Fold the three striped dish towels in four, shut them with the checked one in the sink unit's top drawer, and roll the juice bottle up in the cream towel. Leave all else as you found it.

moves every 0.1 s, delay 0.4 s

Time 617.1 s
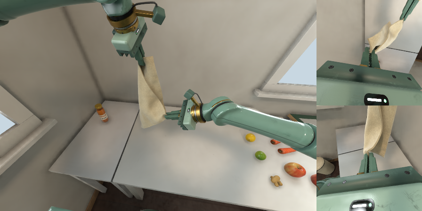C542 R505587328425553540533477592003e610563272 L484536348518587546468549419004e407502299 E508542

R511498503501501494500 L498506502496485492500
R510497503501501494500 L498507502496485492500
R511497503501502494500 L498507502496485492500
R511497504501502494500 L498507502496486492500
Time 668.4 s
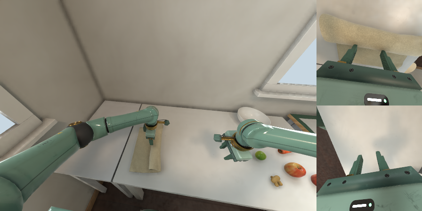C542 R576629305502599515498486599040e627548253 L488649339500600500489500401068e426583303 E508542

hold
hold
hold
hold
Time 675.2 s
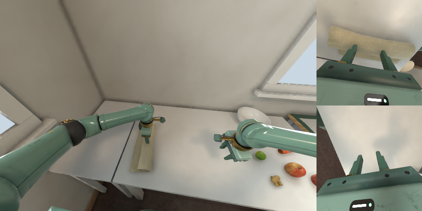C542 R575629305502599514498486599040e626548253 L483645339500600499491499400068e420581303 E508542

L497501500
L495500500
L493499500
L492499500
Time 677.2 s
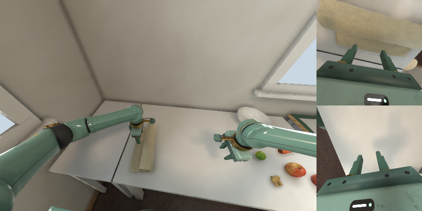C542 R576629305502599514498486599040e626548253 L468648340500600500491500400068e409581300 E508542

L490500500
L490500501
L491501501
L491502500
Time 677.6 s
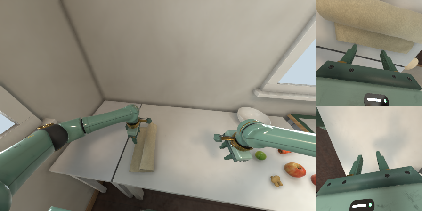C542 R576629305502599514498486599040e626548253 L464648340500600500491500400068e406580298 E508542

L492502500
L493501500
L493501500
L494501500
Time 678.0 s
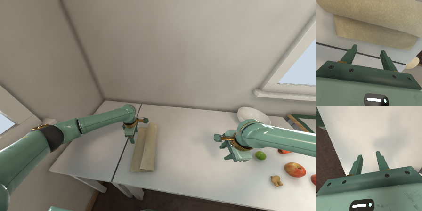C542 R576629305502599514498486599040e627548253 L459648341500600500491500400068e403580297 E508542

hold
L499500500
hold
hold
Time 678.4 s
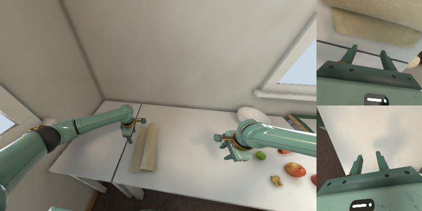C542 R576629305502599514498486599040e626548253 L456649341500600500491500400068e401580296 E508542

hold
hold
hold
L501498500501499500497
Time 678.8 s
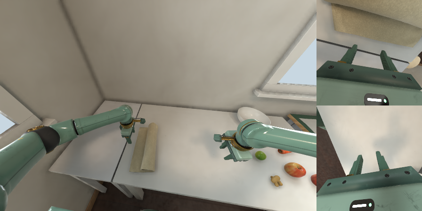C542 R576629305502599514498486599040e627548253 L455649341500600500491500400068e401580296 E508542

L504490500501494500500
L508482499500488500496
L513483499499484500500
L516488498500482500500
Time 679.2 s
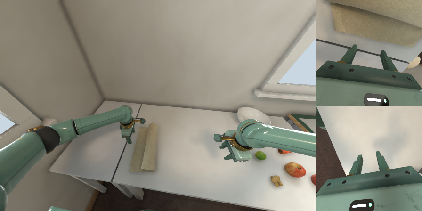C542 R576629305502599514498486599040e627548253 L455649341500600500491500400068e401580296 E508542

L517493498500481500500
L518495498500482500495
L519496499500482500500
L519497498500481500500
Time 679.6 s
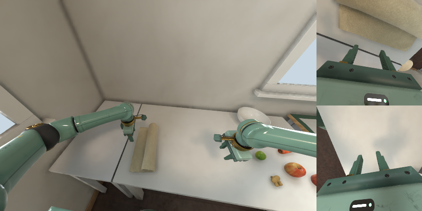C542 R576629305502599515498486599040e627548253 L458645341500600500504500400063e402578298 E508542

L518498498500481500500
L518497498500482500496
L518498498500483500500
L518499498500484500497
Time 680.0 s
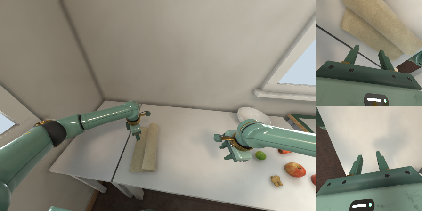C542 R576629305502599514498486599040e627548253 L467642340500600501534500406058e407577300 E508542

L518500498500484500500
L517500498500484500500
L517500498500485500500
L517500499500485500496
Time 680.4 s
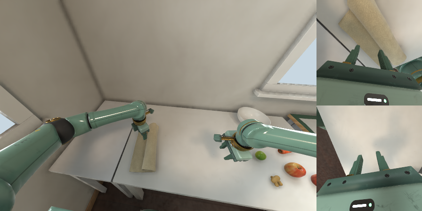C542 R576629305502599514498486599040e626548253 L474641340500600500558500419054e412577303 E508542

L517501499500484500500
L518501498500484499500
L518501497500485500500
L517502498501485500497
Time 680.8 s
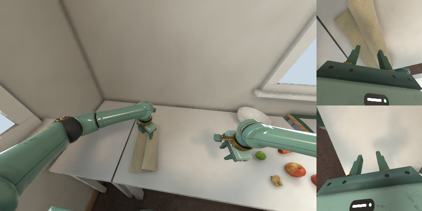C542 R576629305502599514498486599040e627548253 L482641339500600500576500435051e419578305 E508542

L518505498501484500500
L518507498500484500500
L516508498500484500500
L514510498500484499500
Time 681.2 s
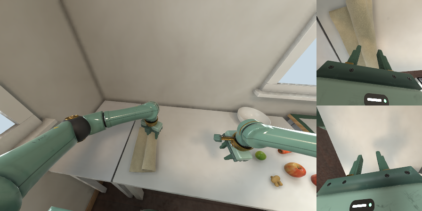C542 R576629305502599514498486599040e627548253 L489642338500600500589500454047e425578306 E508542

L509511498500487499500
L505511499501491500500
L501507500
L500502499500499500500
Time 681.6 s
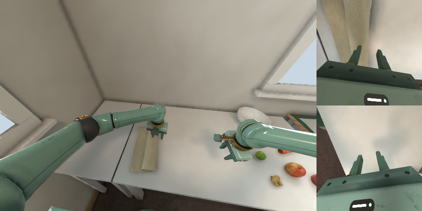C542 R575629305502599514498486599040e626548253 L497645337499600500597501477044e433579306 E508542

hold
hold
L499503500
L498505500
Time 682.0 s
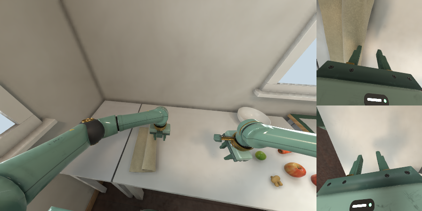C542 R575629305502599514498486599040e626548253 L500649337500600501600501491044e436581305 E508542

L497504500
L497502500
L497501500
L495500500
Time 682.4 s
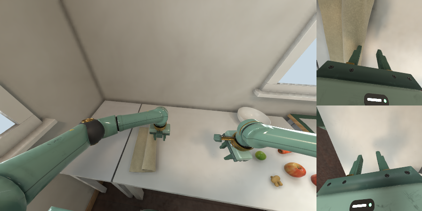C542 R576629305502599515498486599040e626548253 L499649337500600500600500491044e436581305 E508542

L494499500
L494499501
L494499500
L494499500
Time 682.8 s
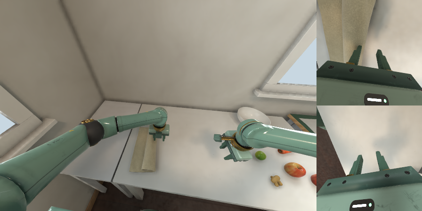C542 R576629305502599515498486599040e626548253 L499650337500600500600500491044e435582305 E508542

L493499500
L493499500
L493499500
L493499500
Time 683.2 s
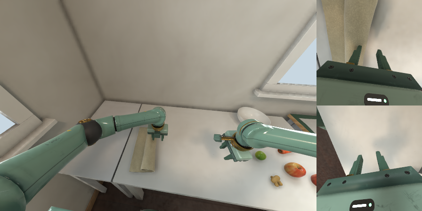C542 R576629305502599515498486599040e626548253 L496650337500600500600500491044e433582305 E508542

L492499501
L492499501
L492499500
L491499500
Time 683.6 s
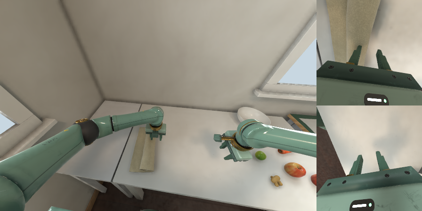C542 R576629305502599514498486599040e626548253 L494649338500600500600500491044e431581305 E508542

L490499501
L491499501
L491499500
L489500500
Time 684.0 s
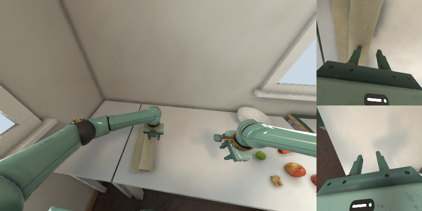C542 R576629305502599515498486599040e626548253 L491649338500600500600500491044e428581305 E508542

L489500501
L489500501
L488500501
L488500501
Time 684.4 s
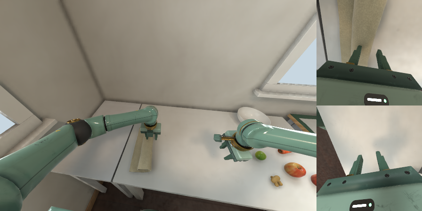C542 R576629305502599514498486599040e626548253 L487649338500600500600500491044e424581304 E508542

L488500501
L488500500
L487501500
L487502500
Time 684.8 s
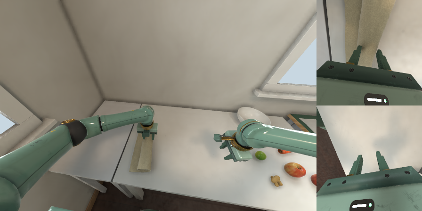C542 R576629305502599514498486599040e626548253 L482649339500600500600500491044e420581303 E508542

L487504501
L488504500
L492504500
hold
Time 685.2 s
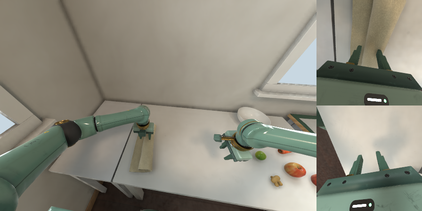C542 R576629305502599514498486599040e626548253 L477649339500600500600500491044e416580302 E508542

hold
hold
hold
L502500499
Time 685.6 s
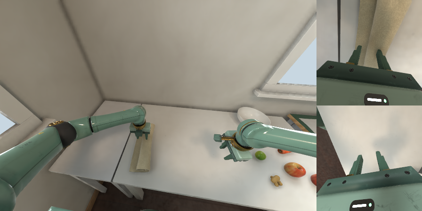C542 R576629305502599515498485599040e626548254 L472649340501600501600500491044e412580301 E508542

L507496498
L516493497
L524491497
L532493497
L537496497
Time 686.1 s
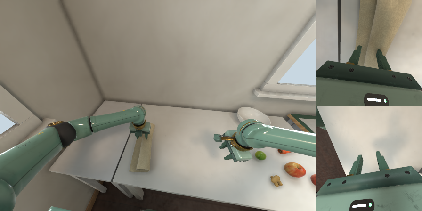C542 R576629305502599515498486599040e626548254 L472649340501600500600499491044e412580301 E508542

L540499497
L538501498
L530503498
L519504498
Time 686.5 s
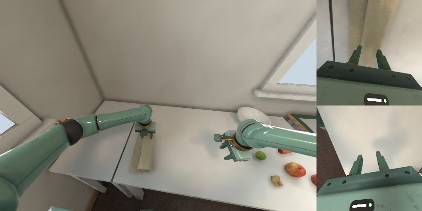C542 R576629305502599515498486599040e627548253 L482646338500600500600500491044e420579304 E508542

L511506498
L505507499
L502504499
hold
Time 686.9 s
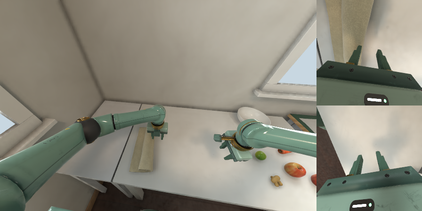C542 R575629305502599514498486599040e626548253 L496647337499600500600501491044e434580305 E508542

L500500499
hold
hold
hold
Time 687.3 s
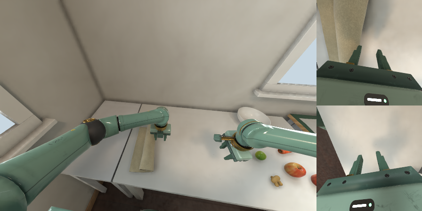C542 R575629305502599514498486599040e626548253 L501649337500600500600500491044e437581305 E508542

hold
hold
hold
hold
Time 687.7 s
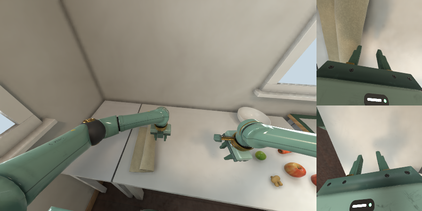C542 R576629305502599514498486599040e626548253 L501649337500600500600500491044e437581305 E508542

hold
hold
hold
hold
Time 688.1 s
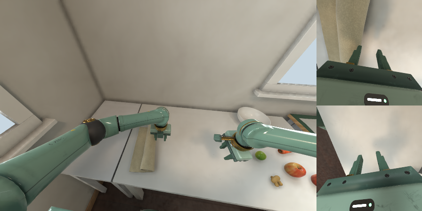C542 R576629305502599514498486599040e626548253 L501649337500600500600500491044e437581305 E508542

hold
hold
hold
hold
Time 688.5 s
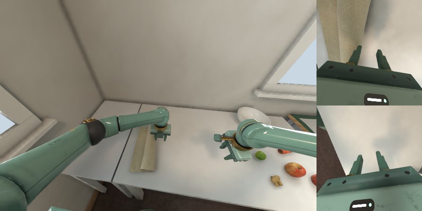C542 R576629305502599514498486599040e626548253 L501649337500600500600500491044e437581305 E508542

L497502500500500500496
L494504501
L494505501
L496505500
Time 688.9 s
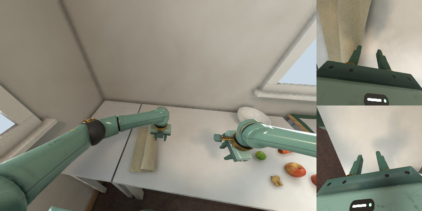C542 R576629305502599514498486599040e626548253 L501649337500600500600500491044e437581305 E508542

L497504500
hold
L496501500
L494500500
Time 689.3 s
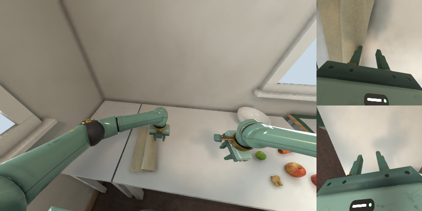C542 R576629305502599514498486599040e627548253 L499651337500600500600500491040e436582304 E508542

L493500500
L493500500
L493500500
L493500500
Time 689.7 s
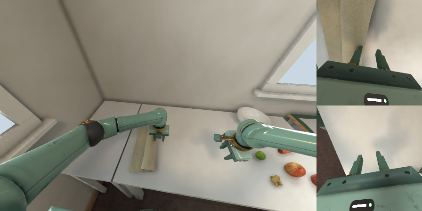C542 R575629305502599515498485599040e626548253 L498652337500600500600500491040e435582304 E508542

L492500501
L492500501
L492500500
L492500500
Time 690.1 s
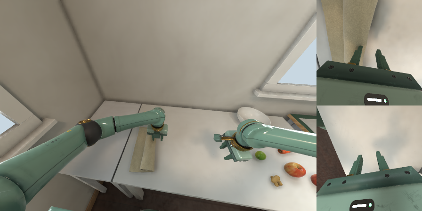C542 R575629305502599515498486599040e626548253 L496651337500600500600500491040e433582304 E508542

L491500500
L490501500
L491501500
L491501500
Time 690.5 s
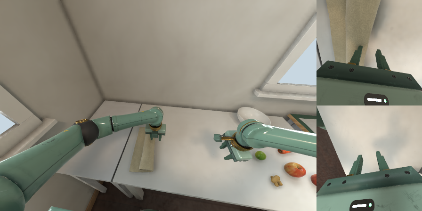C542 R575629305502599515498486599040e626548253 L493650338500600500600500491040e430582305 E508542

L489501501
L489501501
L489502500
L489502500
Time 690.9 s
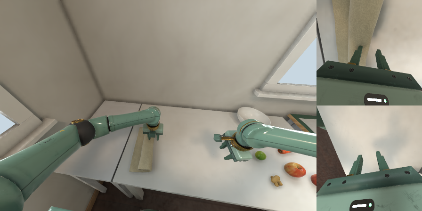C542 R576629305502599515498485599040e626548253 L490649338500600500600501491040e427581304 E508542

L488502501
L487502501
L487502500
L487502500
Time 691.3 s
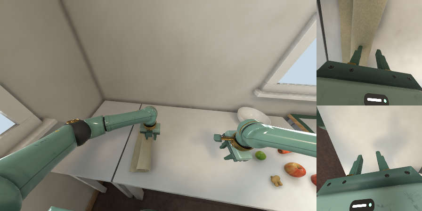C542 R576629305502599515498486599040e626548253 L486649338499600500600501491040e424581304 E508542

L487503501
L486504501
L486504500
L486504500
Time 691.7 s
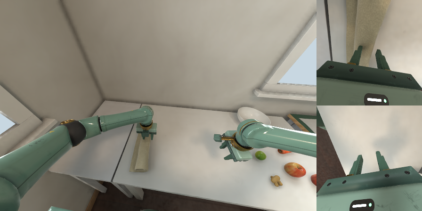C542 R576629305502599515498486599040e626548253 L481649339500600500600500491040e419581303 E508542

L486504501
L488504501
L492503500
hold
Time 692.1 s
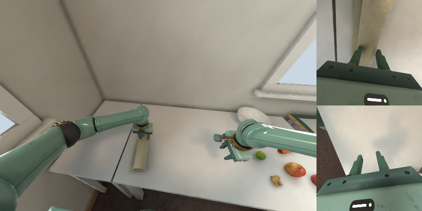C542 R576629305502599515498485599040e626548253 L476650339500600500600501491040e415581302 E508542

hold
hold
hold
L495501500
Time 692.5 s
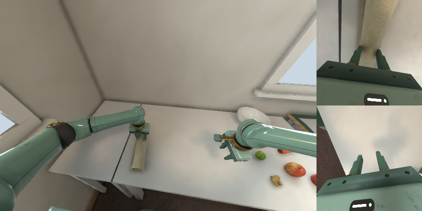C542 R575629305502599515498485599040e626548254 L471651340500600500600500491041e412581301 E508542

L492500500
L489500500
L488499500
L487499500
L487500501
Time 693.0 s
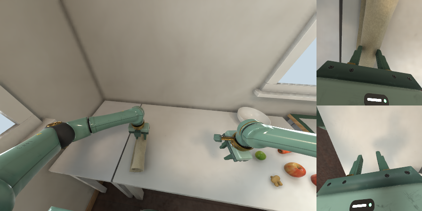C542 R575629305502599515498486599040e626548253 L470650340501600500600499491041e411580301 E508542

L487500501
L488500500
L488501501
L488501501
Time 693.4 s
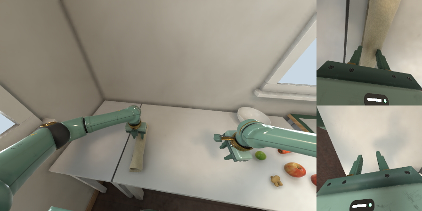C542 R575629305502599515498486599040e626548253 L466649340501600500600500491041e408579300 E508542

L488502500
L488502500
L489502501
L490502501
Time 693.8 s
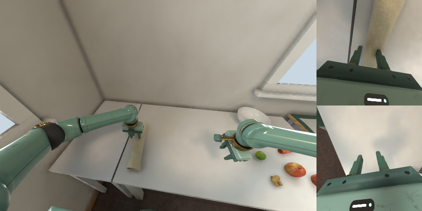C542 R575629305502599515498486599040e626548253 L462649341500600500600500491041e404578299 E508542

L490502500
L490502500
L490502501
L490502501
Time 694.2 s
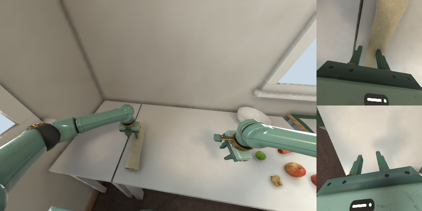C542 R576629305502599515498485599040e626548253 L457649341500600500600500491040e402578298 E508542

L490502500
L491503500
L492503500
L492503501
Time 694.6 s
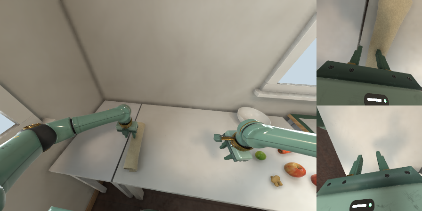C542 R576629305502599515498486599040e626548253 L453649341500600500600500491040e399577296 E508542

L493503501
L493503500
L493503500
L494503500
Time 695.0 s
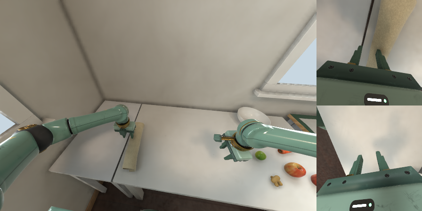C542 R576629305502599515498486599040e626548253 L450649342500600500600500491040e397577295 E508542

L495503500
L495503500
L495504500
L495504500
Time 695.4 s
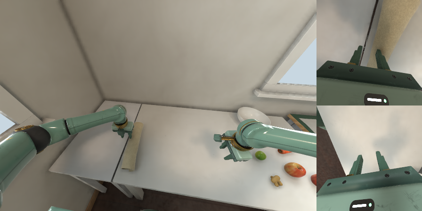C542 R576629305502599515498486599040e627548253 L447650342500600500600500491040e396577294 E508542

L496503500
L496503500
L496503500
L496503500
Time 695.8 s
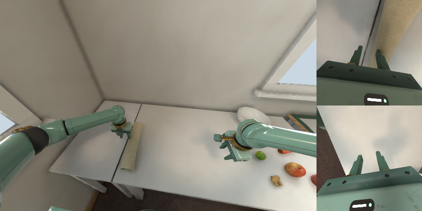C542 R576629305502599515498486599040e627548253 L445651342500600500600500491040e395577294 E508542

L497502500
L497502500
hold
L499501500
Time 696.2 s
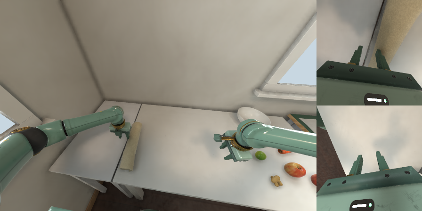C542 R576629305502599515498486599040e627548253 L443652342500600500600500491040e394577293 E508542

hold
hold
hold
hold
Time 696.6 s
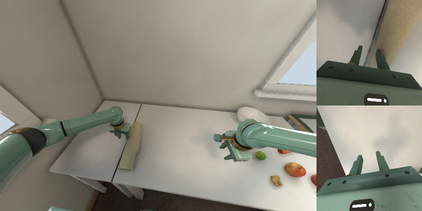C542 R576629305502599515498486599040e627548253 L442652342500600500600500491040e393577292 E508542

L500499500
L500498500
L499498500
L499497500500500500503
L498495500500500500503
L497492500500500500505
L495488500
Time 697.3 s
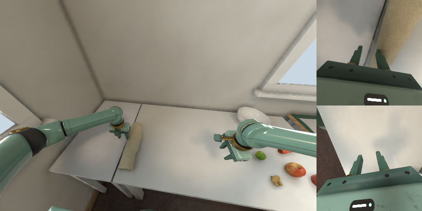C542 R576629305502599515498486599040e627548253 L442652342500600500600500491040e393577292 E508542

L493482499500500500508
L490473497
L487465495500500500506
L486464493
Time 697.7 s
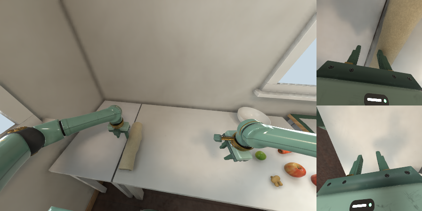C542 R576629305502599514498486599040e627548253 L441650342500600500600500491048e392576292 E508542

L487468493
L492481495
hold
hold
